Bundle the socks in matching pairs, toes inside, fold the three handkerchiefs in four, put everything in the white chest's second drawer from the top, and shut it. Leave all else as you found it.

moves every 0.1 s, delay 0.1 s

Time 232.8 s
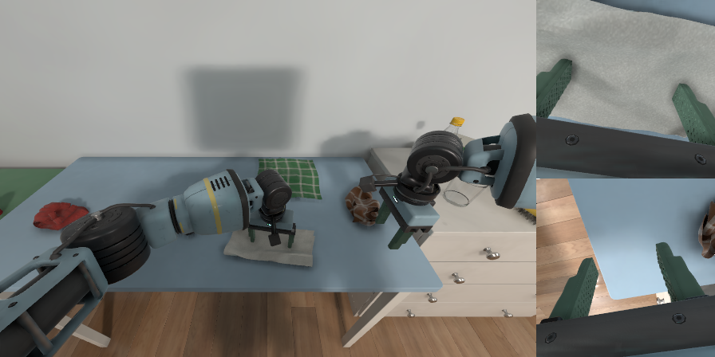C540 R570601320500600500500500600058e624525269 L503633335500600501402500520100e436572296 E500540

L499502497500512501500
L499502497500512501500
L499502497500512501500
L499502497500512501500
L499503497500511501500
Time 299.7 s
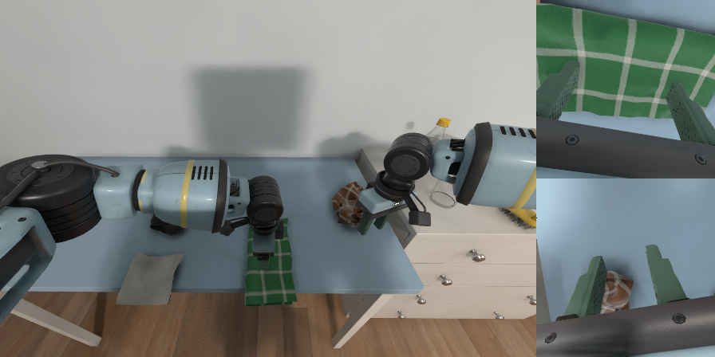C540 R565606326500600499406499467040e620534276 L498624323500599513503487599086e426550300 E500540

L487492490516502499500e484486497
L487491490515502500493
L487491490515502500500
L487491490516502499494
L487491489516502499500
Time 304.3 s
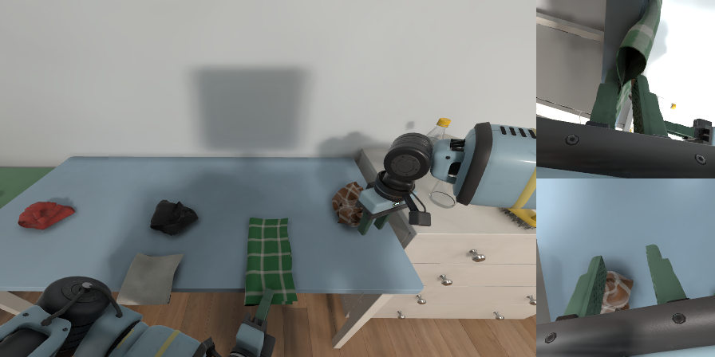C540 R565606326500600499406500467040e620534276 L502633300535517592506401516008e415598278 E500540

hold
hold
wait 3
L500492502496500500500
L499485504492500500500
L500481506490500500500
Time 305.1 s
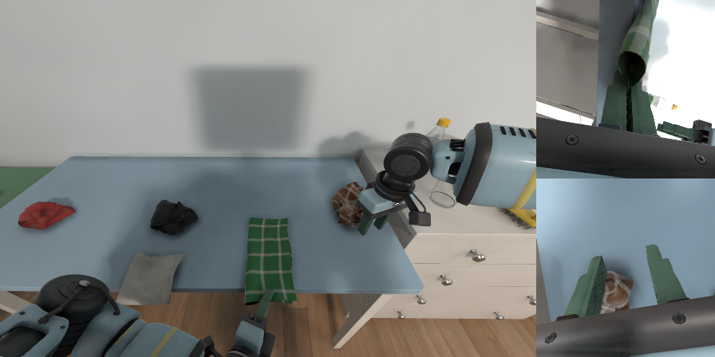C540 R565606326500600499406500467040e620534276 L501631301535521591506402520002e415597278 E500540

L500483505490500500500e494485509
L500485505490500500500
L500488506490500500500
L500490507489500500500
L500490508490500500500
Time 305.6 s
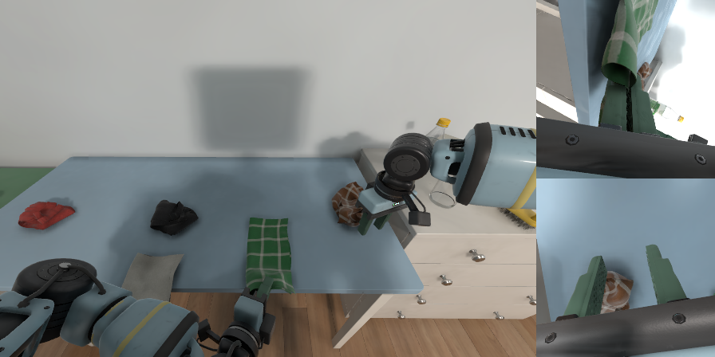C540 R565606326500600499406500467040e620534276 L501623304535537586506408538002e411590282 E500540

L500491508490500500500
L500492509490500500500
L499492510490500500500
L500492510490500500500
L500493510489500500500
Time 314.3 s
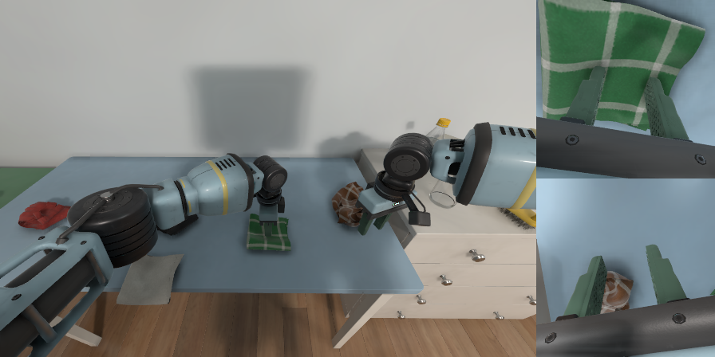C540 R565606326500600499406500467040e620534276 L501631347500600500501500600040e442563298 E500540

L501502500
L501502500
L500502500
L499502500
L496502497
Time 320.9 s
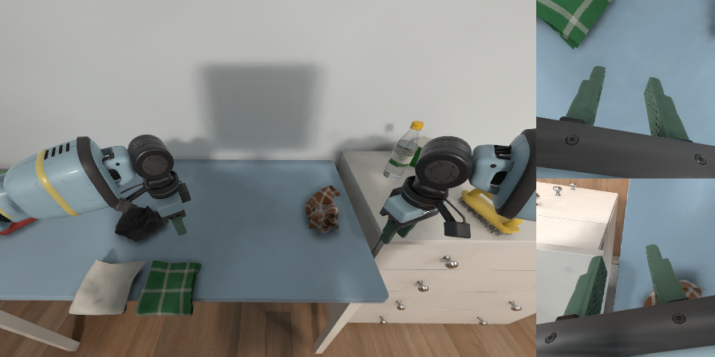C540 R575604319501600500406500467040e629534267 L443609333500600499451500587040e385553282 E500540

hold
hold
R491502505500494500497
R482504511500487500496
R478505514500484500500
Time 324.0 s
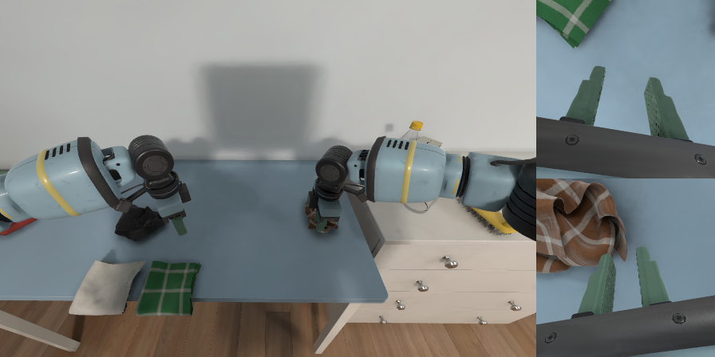C540 R539622342499600500499500400022e595546294 L443610333500600499451500587040e385553282 E500540

R500511500e498503501
R500511500e498502501
R500511500
R500511500
R500511500
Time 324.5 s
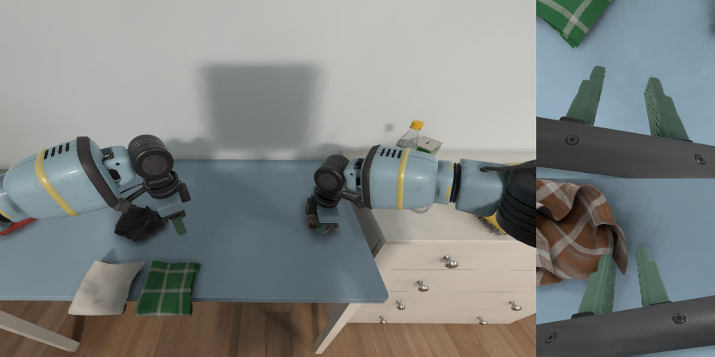C540 R539628342500600500499500400022e594548294 L443609333500600499451500587040e385553282 E500540

R500507500
hold
hold
R500500500500500500478
hold
hold
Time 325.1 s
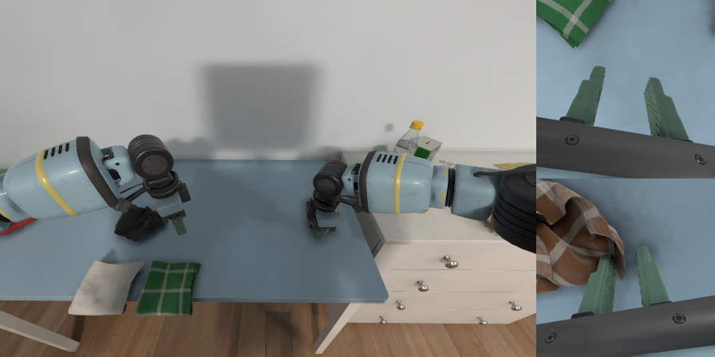C540 R539631342500600501499501400021e593550294 L443609333500600499451500587040e385553282 E500540

hold
hold
hold
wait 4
R499492499
R498484498
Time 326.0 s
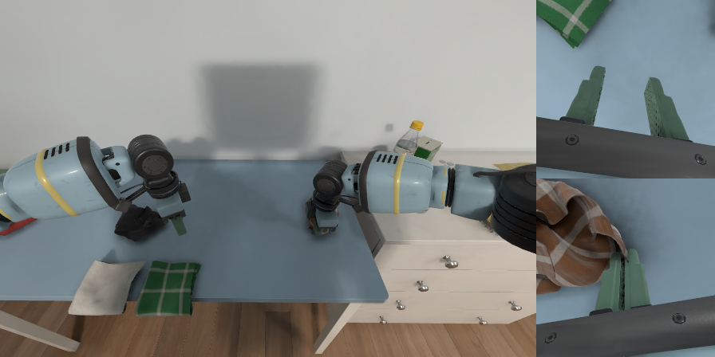C540 R539631341500600500499500400002e593550294 L443609333500600499451500587040e385553282 E500540

R497480498
R497481498
R497481497499500499500
R496481498
R492480498e496487501
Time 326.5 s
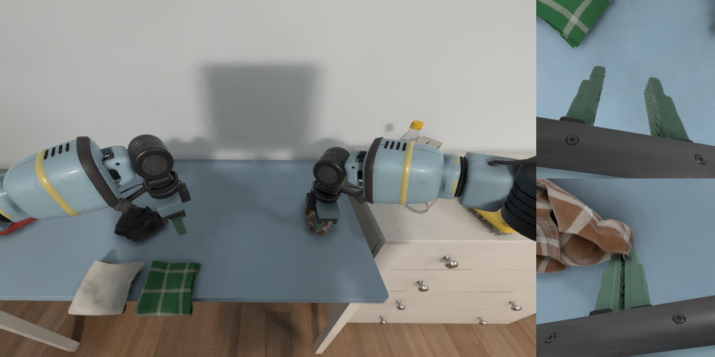C540 R537621340500600500499500400002e594545294 L443609333500600499451500587040e385553282 E500540

R489481497e494487502
R487481498e493489502
R486482498e492490502
R486480499
R488482498
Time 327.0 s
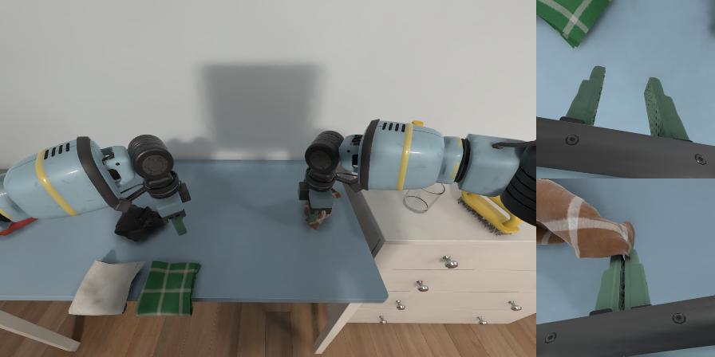C540 R531610339500600500499500400002e591539295 L443609333500600499451500587040e385553282 E500540

R492489499
hold
R500500500
hold
hold
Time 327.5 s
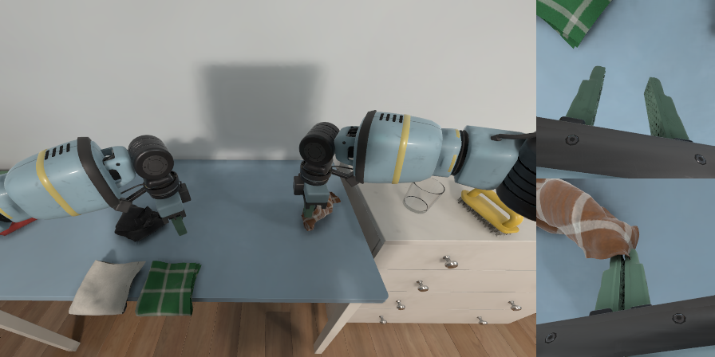C540 R528606339500600500499500400002e589537295 L443610333500600499451500587040e385553282 E500540

hold
R496489500500500503500
R493477500500500506500
R491471500500500507500
R491472499500500507500
R491472500500500507500
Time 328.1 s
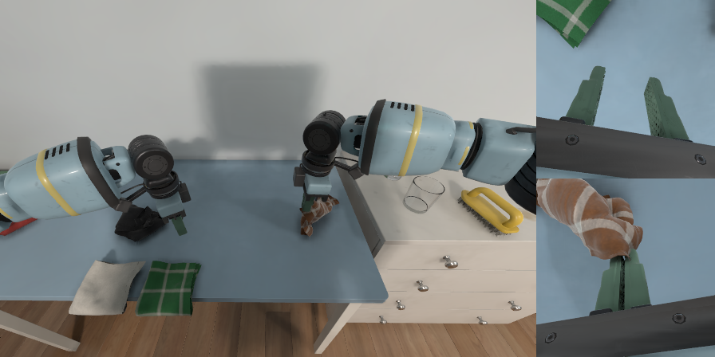C540 R525599339493600500499500400002e591535294 L443610333500600499451500587040e385553282 E500540

R491473500500500508500e504489497
R491473500500500507500
R491472500500500507500
R491472500500500507500
R491472500500500508500
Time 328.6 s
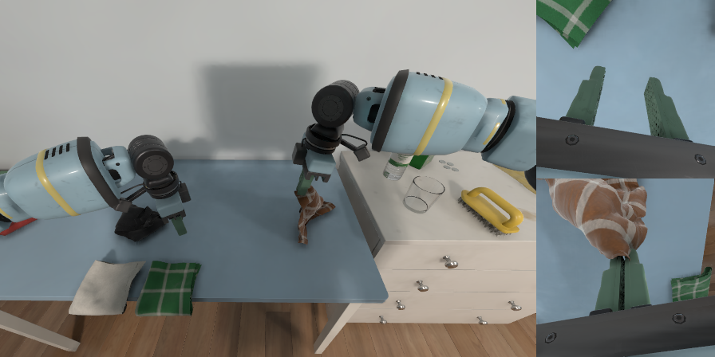C540 R521584339480598500499500400002e593530293 L443610333500600499451500587040e385553282 E500540

R490471500500500508500
R489470500500500508500
R488470500500500508500e500492498
R488471500500500508500e498490499
R489470500500500508500
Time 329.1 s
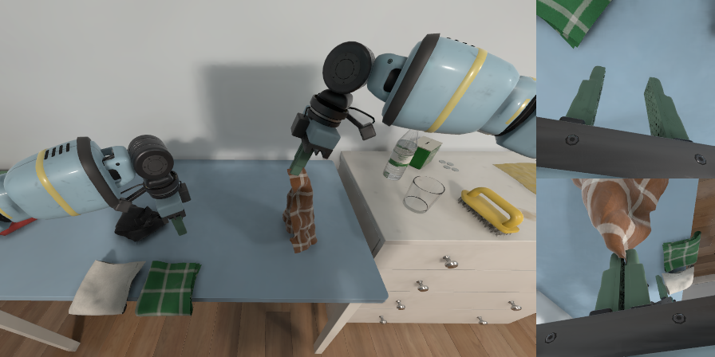C540 R515568339466594501499500400002e593527292 L443610333500600499451500587040e385553282 E500540

R489470500500500508500
R489470500500500508500
R488470500500500508500
R488470500500500508500
R489472500500500507500e494491500
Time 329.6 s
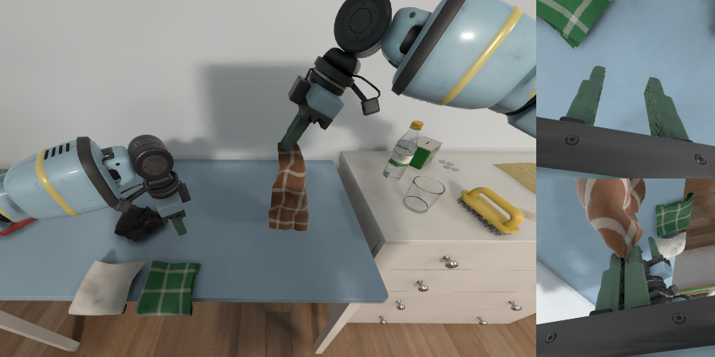C540 R509552339453588501499500400002e592523291 L443609333500600499451500587040e385553282 E500540

R493483500500500504500e497494499
R498494500500500502500e499498500
Re501501500
hold
hold
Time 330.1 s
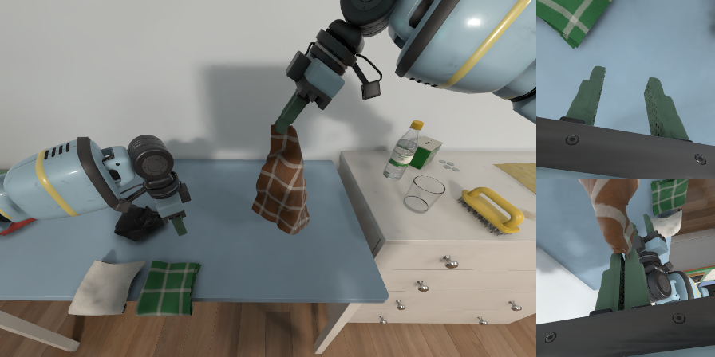C540 R506544339447585500499500400002e591521291 L443610333500600499451501587040e385553282 E500540

hold
hold
hold
hold
hold
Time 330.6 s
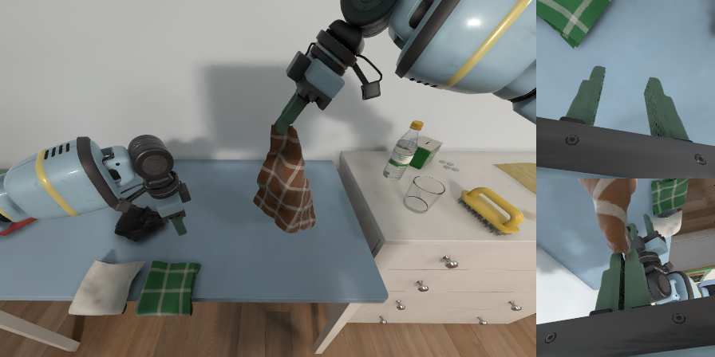C540 R506544339447585501499500400002e591521291 L443610333500600499451500587040e385553282 E500540

hold
hold
hold
hold
hold
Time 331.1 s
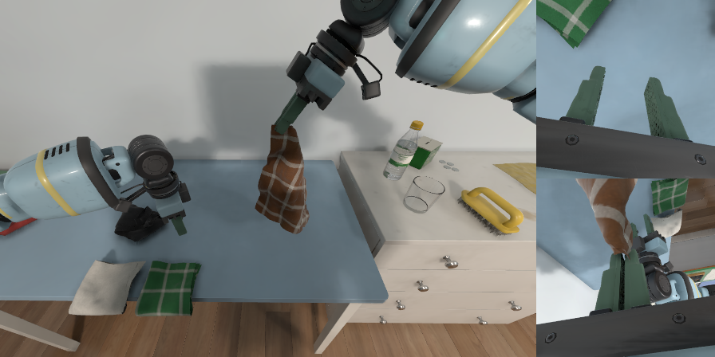C540 R506544339447585501499500400002e591521291 L443609333500600499451500587040e385553282 E500540

hold
hold
hold
hold
hold
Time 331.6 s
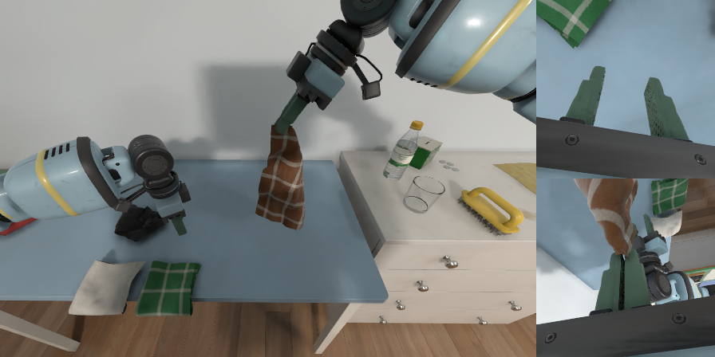C540 R506544339447585501499500400002e591521291 L443609333500600499451500587040e385553282 E500540

hold
hold
hold
hold
hold
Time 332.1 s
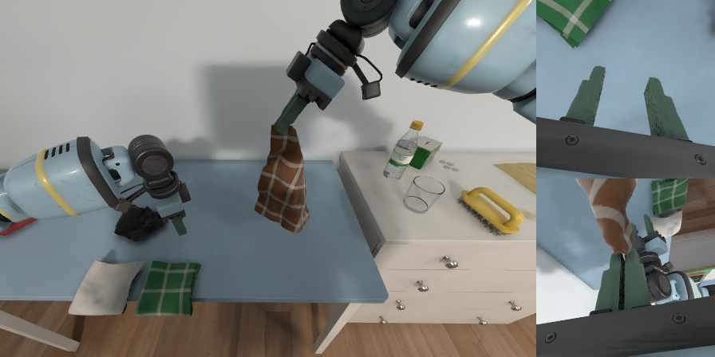C540 R506544339447585501499500400002e591521291 L443609333500600499451500587040e385553282 E500540

hold
hold
hold
hold
hold
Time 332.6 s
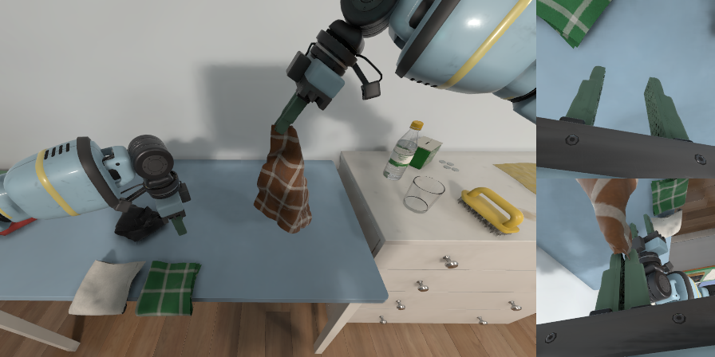C540 R506544339447585501499500400002e591521291 L443609333500600499451500587040e385553282 E500540

hold
hold
hold
hold
hold
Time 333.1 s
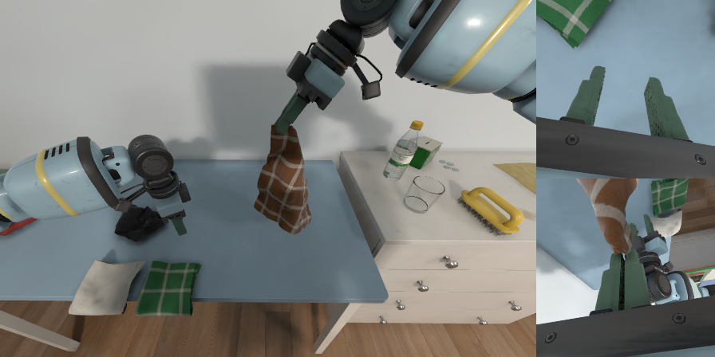C540 R506544339447585501499500400002e591521291 L443609333500600499451500587040e385553282 E500540

hold
hold
hold
hold
hold
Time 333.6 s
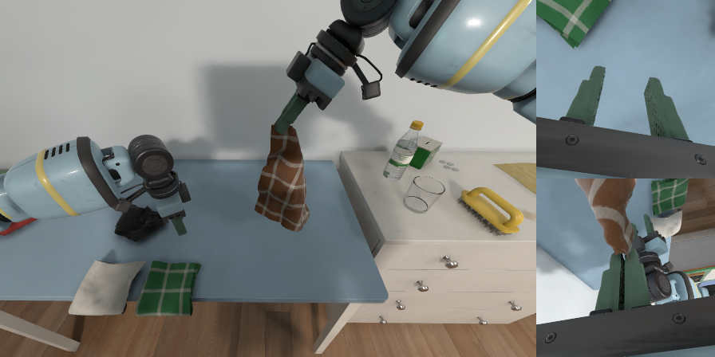C540 R506544339447585501499500400002e591521291 L443609333500600499451500587040e385553282 E500540

hold
hold
hold
hold
L504497501502503494500
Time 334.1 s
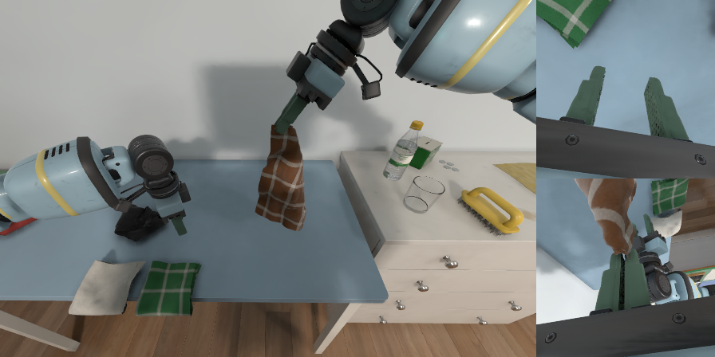C540 R506544339447585501499500400002e591521291 L443609333500600499451500587040e385553282 E500540

L509495502504506488503
L510494502505508485500
L510494502505508485500
L510493502504508485500
L511493502504508485500
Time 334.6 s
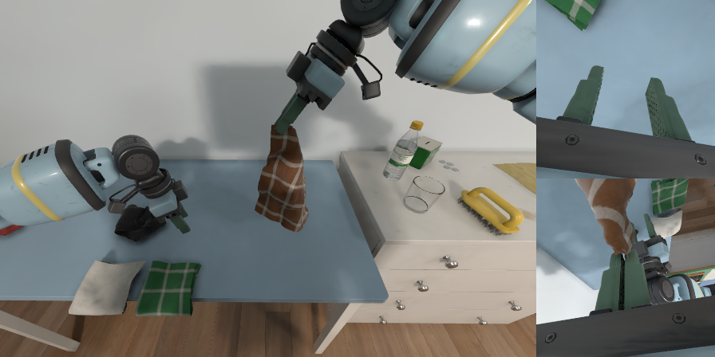C540 R506544339447584501499500400002e591521291 L447607334519598505461503592043e380555278 E500540

L511493502505507486500
L510493501505507486504
L510493501505508485500
L510493501504508485505
L510492501504508485500
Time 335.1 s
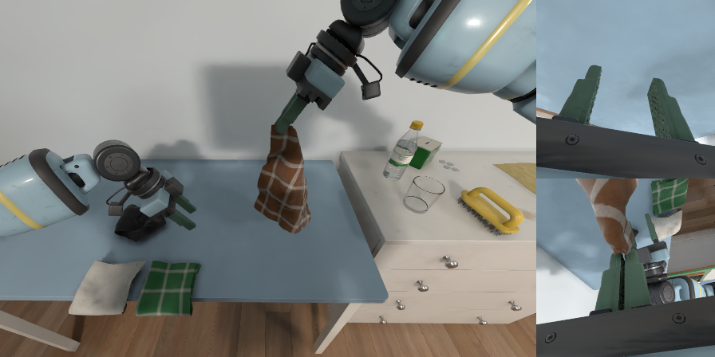C540 R506544339447584501499500400002e591521291 L452603334546589508476504597047e376559272 E500540

L510492501505508485500
L510492501505507485500
L510492501504507485500e498507496
L511495501503505485500
L512498502501503485500
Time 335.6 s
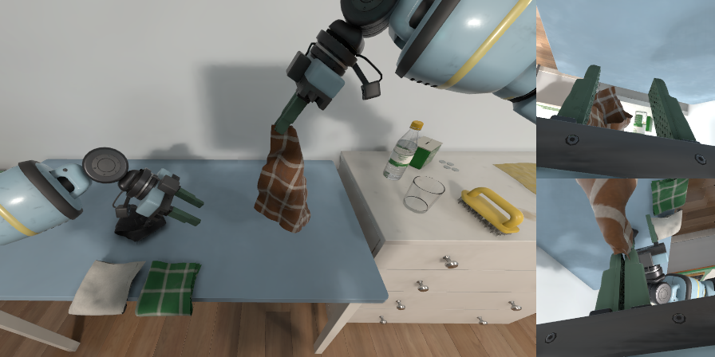C540 R506544339447585501499500400002e591521291 L458599335569572506491500600049e374563269 E500540

L513499502500502485500
L512499502501502484500
L512498502501502484500
L512498502500502484500
L512498502500501485500
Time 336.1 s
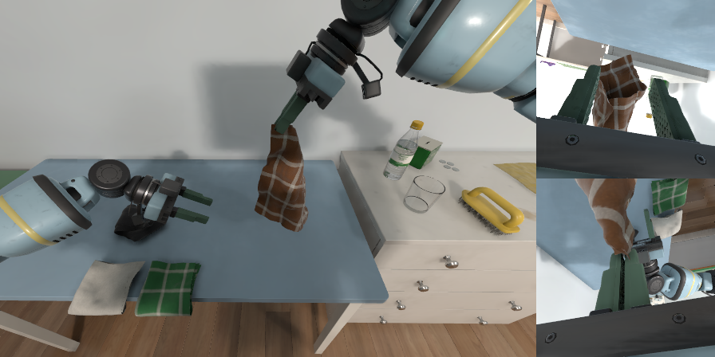C540 R506543339447585501499500400002e591521291 L464597336587549503496500600049e376571268 E500540

L512498501501501485500
L512498501501502484500
L511498502501502484500e513519500
L511498502500502484500e514518501
L510498501500502485500
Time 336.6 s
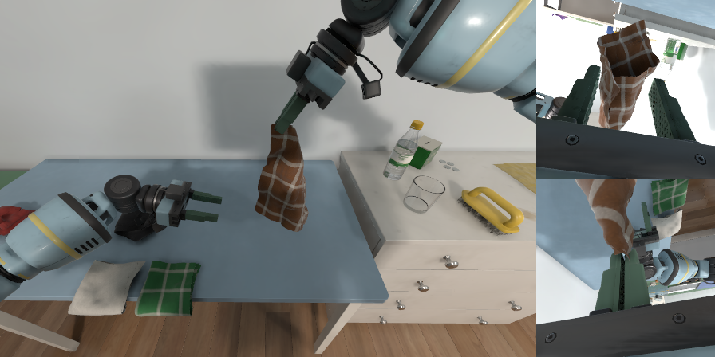C540 R506544339447585501499500400002e591521291 L470597337597523501499500600049e382582267 E500540

R500501500 L506500501500501491500
hold
L500499500
hold
hold
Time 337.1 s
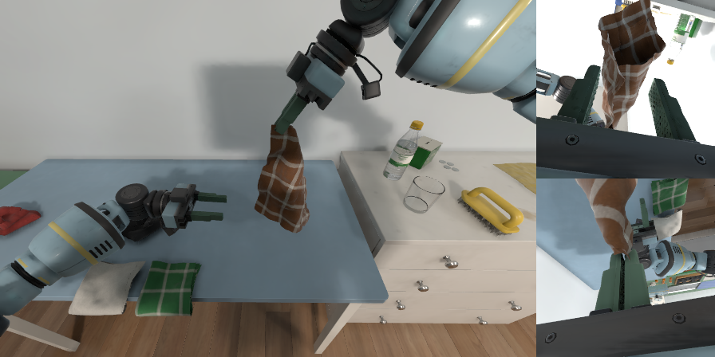C540 R506544339447585501499500400002e591521291 L473596337600509499501500600049e386587268 E500540

hold
hold
L508497500501505504500
L517494499501510508496
L521492500501512510500
L520494499501511511494
